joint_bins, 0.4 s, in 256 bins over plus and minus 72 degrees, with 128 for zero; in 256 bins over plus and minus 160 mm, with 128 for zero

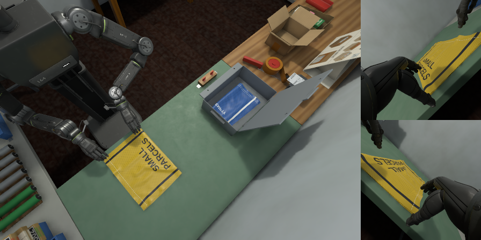R joints -13 17 -26 121 -18 -45 31, 435 -100 56, 40 7 -91, 90 16 41, 78, tips 13 -6 104, 17 86 105, 3 85 106, -10 85 102, -23 82 89. L joints 23 45 -73 122 -26 -63 81, 433 100 55, 40 -7 -91, -90 16 -41, 79, tips 12 7 104, 18 -85 106, 3 -84 105, -11 -84 102, -23 -82 89. Torso joints 782. Base. Camera 829 104 951, -26 23 -94, 67 75 -1

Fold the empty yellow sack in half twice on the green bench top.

129 127 128 123 129 130 128 252 128 128 128 128 128 128 128 128 128 128 128 128 127 129 128 127 126 128 123 128 131 129 252 128 128 128 128 128 128 128 128 128 128 128 128 128 128 128 128 128 128 128
